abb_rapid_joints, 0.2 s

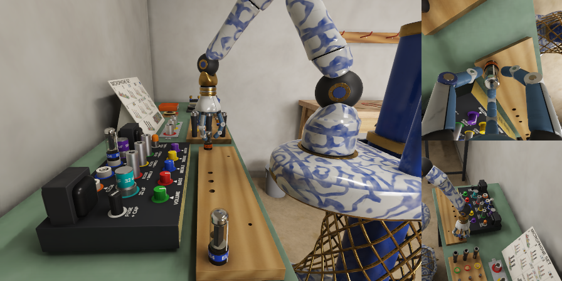R joints 28 23 -1 118 0 39 -154, 405 -193 79, -1 0 -100, -57 82 1, 40, tips 0 -27 146, 24 14 147, -24 14 147. Torso joints 555. Base. Camera 435 577 318, -5 -95 -32, -100 5 1
MoveAbsJ [28.3,23.2,-1.0,118.0,0.4,39.4,-154.3], vmax, fine, tool0;
g_MoveTo 39.6;
Set_thumb [0.0,-27.4,146.1];
Set_index [24.2,14.0,146.6];
Set_middle [-24.3,14.1,146.5];
Set_torso [554.6];
Set_base [0.0,0.0,0.0];

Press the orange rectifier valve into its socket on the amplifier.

g_MoveTo 34.1;
Set_thumb [0.0,-24.4,146.1];
Set_index [20.7,12.0,146.6];
Set_middle [-21.3,12.6,146.5];
